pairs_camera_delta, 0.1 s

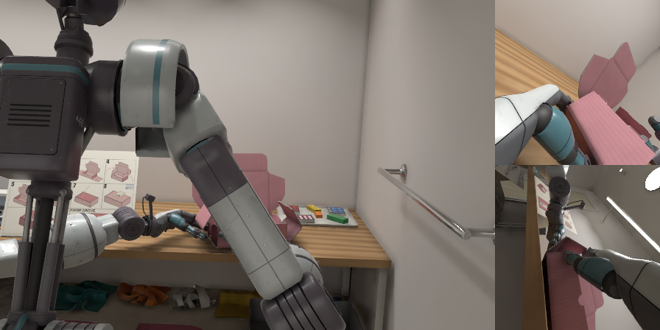R 8 196 1528, 9 7 99, -73 -67 12, 50, tips 89 107 107, 46 171 125, 7 185 131. L -143 210 1599, 94 34 6, 0 17 -98, 116, tips 20 10 153, 30 -127 154, 6 -125 155. Base. Camera 1329, 3 -98 -17

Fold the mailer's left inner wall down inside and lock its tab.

R: position x=+3 y=+12 z=-2 rotation rx=-2.7 ry=+2.6 rz=+6.5 grip=+11 thumb thumb_x=+0 thumb_y=-1 thumb_z=+0 index index_x=+2 index_y=+12 index_z=-15 middle middle_x=+0 middle_y=+10 middle_z=-11 | L: position x=+0 y=+0 z=+0 rotation rx=+0.0 ry=+0.0 rz=+0.0 grip=-3 thumb thumb_x=+1 thumb_y=+0 thumb_z=+0 index index_x=+0 index_y=+4 index_z=+1 middle middle_x=+0 middle_y=+0 middle_z=+0
